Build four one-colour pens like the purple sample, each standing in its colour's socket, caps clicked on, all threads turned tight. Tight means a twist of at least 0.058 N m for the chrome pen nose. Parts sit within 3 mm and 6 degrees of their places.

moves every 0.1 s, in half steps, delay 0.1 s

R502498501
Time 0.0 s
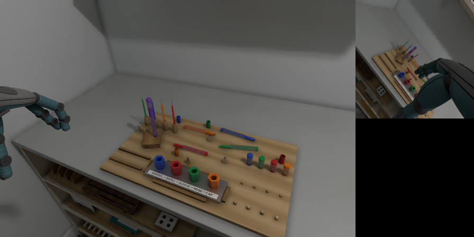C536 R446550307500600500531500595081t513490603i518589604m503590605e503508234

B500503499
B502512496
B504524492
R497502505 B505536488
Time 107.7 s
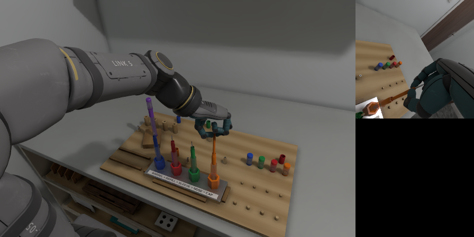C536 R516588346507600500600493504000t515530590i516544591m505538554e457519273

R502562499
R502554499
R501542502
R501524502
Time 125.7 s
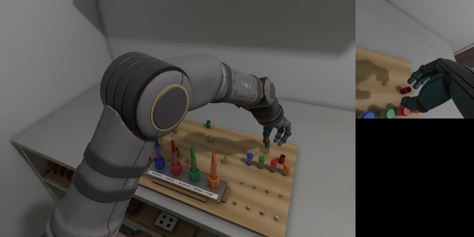C536 R564616367496600497595504531025t512521604i521558606m505558605e491535310

R527520496504516494500
R510508497
hold
hold
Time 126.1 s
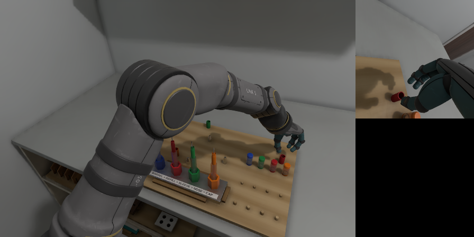C536 R569620366500600500598500521025t512521604i521558606m505558605e491537312

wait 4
R498500501
hold
hold
hold
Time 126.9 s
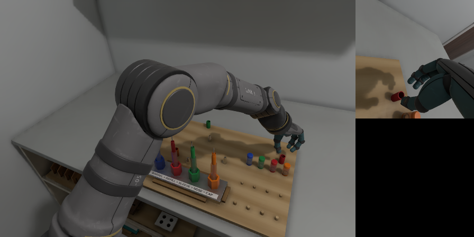C536 R569620366500600500598500522025t512521604i521558606m505558605e491537312

R499518498500502500500
R498536496
R499546498
R499542498
R500528500
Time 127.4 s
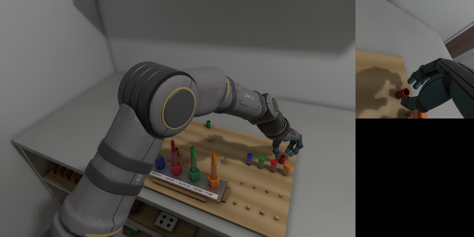C536 R569626366500600500598500521025t512521604i521558606m505558605e492539315

hold
hold
hold
Rt500504500i499496500m500497500
Rt500506500i499494500m500495500
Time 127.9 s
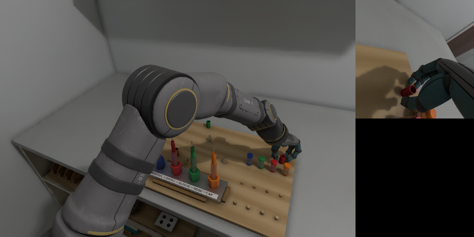C536 R569629366500600500598500521025t512521605i521558606m505558605e492540316

Rm500495500
Rt500505500i500494500m500494500
Rt500504500i500494500m500494500
Rt500504500i500494500m500494500
